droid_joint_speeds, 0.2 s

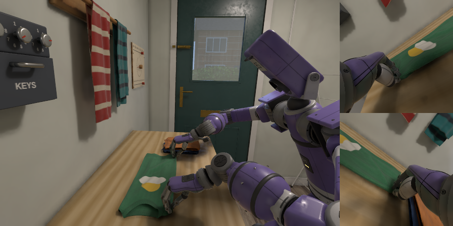R joints 92 56 -74 120 19 -67 72, 577 -180 23, 31 0 -95, 95 1 31, 0, tips 14 44 122, 23 54 125, 4 55 125, -12 51 122. L joints 90 58 -72 120 19 -66 72, 574 191 23, 31 0 -95, -95 0 -31, 0, tips 15 -43 123, 23 -55 126, 4 -54 125, -13 -51 122. Torso joints 338. Base. Camera 549 709 449, 7 -97 -21, -100 -7 2

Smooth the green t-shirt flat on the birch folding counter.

[-0.01, 0.03, 0.01, 0.05, 0.00, -0.03, 0.01, 0.91, -0.008, -0.096, 0.031, 0.004, 0.061, 0.018, -0.001, 0.037, 0.013, 0.000, 0.019, 0.000, -0.01, 0.03, 0.01, 0.05, 0.00, -0.02, 0.01, 0.91, -0.008, 0.094, 0.031, 0.001, -0.062, 0.015, -0.001, -0.037, 0.008, 0.003, -0.019, 0.000, 0.000, 0.000, 0.000, 0.00]
